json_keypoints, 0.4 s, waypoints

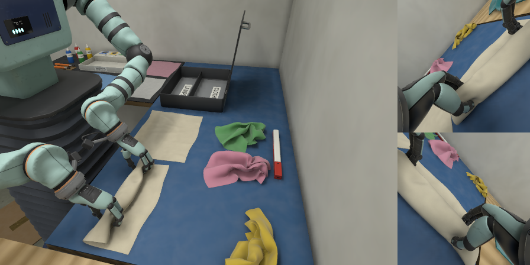R 358 -251 23, 0 0 -100, 100 2 0, 31, tips 13 18 104, 18 61 105, 4 63 105. L 352 -73 23, 0 0 -100, -100 -2 0, 21, tips 14 -26 103, 18 -59 105, 3 -59 104. Base. Camera 662 -528 527, -21 79 -58, 97 25 0
{"right": {"points": [357.7, -250.6, 143.4, 332.3, -251.1, 23.3, 383.6, -250.1, 23.5], "thumb": [12.7, 18.2, 104.1], "index": [17.8, 61.3, 105.1], "middle": [3.6, 63.0, 104.9]}, "left": {"points": [351.9, -72.2, 143.4, 331.4, -73.2, 23.4, 372.0, -72.4, 23.3], "thumb": [13.5, -25.8, 103.1], "index": [17.8, -58.5, 104.7], "middle": [3.3, -59.4, 104.2]}, "base": [0.0, 0.0, 0.000]}

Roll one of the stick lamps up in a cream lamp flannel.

{"right": {"points": [357.6, -250.5, 145.7, 334.0, -251.1, 25.8, 381.2, -250.3, 25.7], "thumb": [12.7, 18.6, 104.1], "index": [17.8, 58.6, 105.0], "middle": [3.6, 60.9, 105.9]}, "left": {"points": [351.6, -72.6, 145.0, 331.2, -73.1, 24.9, 373.5, -72.3, 25.1], "thumb": [12.4, -22.1, 103.5], "index": [17.8, -58.2, 105.9], "middle": [3.3, -58.6, 105.7]}, "base": [-0.2, 0.0, 0.000]}
